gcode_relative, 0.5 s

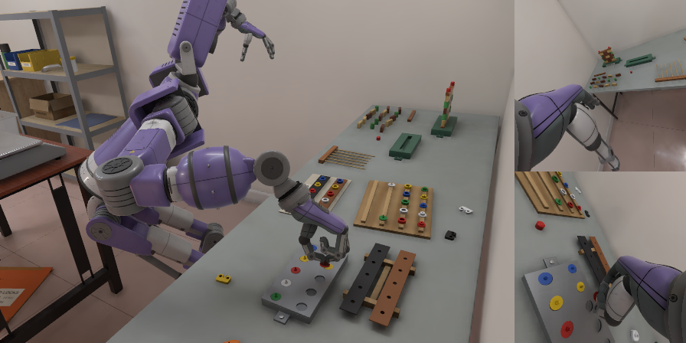R 385 -606 48, -8 -30 -95, 97 -25 0, 0, tips 17 38 106, 19 52 108, 6 43 69, -10 41 61. L 391 349 309, 0 0 -100, -100 0 0, 96, tips 15 12 123, 21 -106 124, 4 -106 125, -13 -107 122. Camera 202 -1178 541, 9 90 -43, 99 -13 -6

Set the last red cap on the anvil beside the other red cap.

T1 G91 G1 X-10.6 Y-11.4 Z-4.9
